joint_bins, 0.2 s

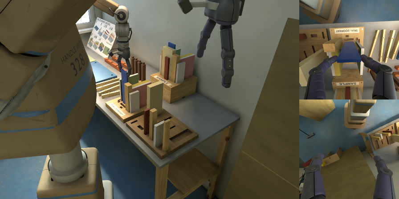R joints 136 4 -112 78 -84 48 68, 391 -122 575, 0 0 -100, 0 100 0, 126, tips 0 -74 146, 0 74 147. L joints 84 88 -116 94 -59 -3 34, 229 582 223, 0 1 -100, -48 88 1, 57, tips 0 37 146, 0 -36 146. Torso joints 761. Base. Camera 185 -550 779, 14 83 -55, 99 -15 1

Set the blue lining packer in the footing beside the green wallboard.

128 128 127 127 128 128 127 255 128 128 128 128 128 128 128 127 128 127 128 128 128 143 128 133 128 128 124 128 128 128 128 128
